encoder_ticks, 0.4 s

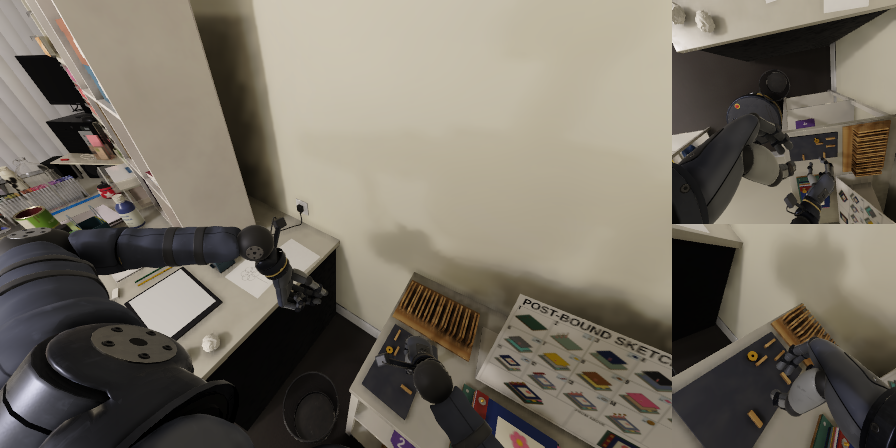R joints 15 18 -56 99 -5 -67 49, 446 -26 82, 0 -1 -100, 98 19 0, 31, tips 14 24 124, 24 70 125, 6 70 125, -10 40 66, -21 39 59. L joints 30 83 -48 132 83 -59 157, 388 235 305, 33 -81 -49, 19 -45 87, 17, tips 15 -31 125, 24 -62 126, 6 -63 125, -10 -40 66, -21 -39 60. Torso joints 867. Base. Camera 125 41 808, 67 37 -64, 48 -88 0
2219,2252,1414,3173,1990,1285,2610,31,14,24,124,24,70,125,6,70,125,-10,40,66,-21,39,59,2384,2994,1504,3547,2989,1382,3829,17,15,-31,125,24,-62,126,6,-63,125,-10,-40,66,-21,-39,60,867,0,0,2048

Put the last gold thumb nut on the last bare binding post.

2327,2207,1344,3011,2157,1454,2407,31,15,24,124,24,70,125,6,70,125,-10,40,66,-21,39,59,2384,2995,1504,3549,2989,1381,3830,16,16,-32,124,24,-62,126,6,-63,125,-10,-40,66,-21,-39,60,867,0,0,2048
